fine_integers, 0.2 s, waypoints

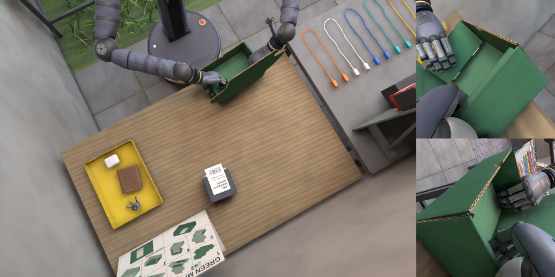R 593 -82 42, 53 6 -84, -12 99 0, 34, tips 14 24 123, 21 70 124, 4 75 124, -12 77 122, -28 79 109. L 570 143 16, 14 -5 -99, 7 100 -4, 4, tips 15 -33 125, 19 -52 123, 4 -52 122, -12 -52 121, -27 -53 109. Base. Camera 928 -302 1174, -14 7 -99, 48 88 0
59273,-8249,4248,-1551,25693,417,3374,1425,2360,12308,2108,6998,12429,439,7470,12371,-1244,7660,12167,-2750,7862,10911,56998,14322,1639,997,29932,-724,396,1519,-3306,12495,1909,-5216,12339,440,-5189,12202,-1242,-5154,12052,-2741,-5298,10911,0,0,0

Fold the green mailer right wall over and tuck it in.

59707,-8170,2900,-1537,26156,532,1678,1725,3760,12008,2108,6898,12429,436,7389,12355,-1246,7452,12164,-2744,7687,10912,57101,14054,-248,1127,29977,-630,0,1929,-6861,10905,1949,-4032,11849,445,-5082,12139,-1242,-4954,12052,-2749,-5290,10912,-1,0,0
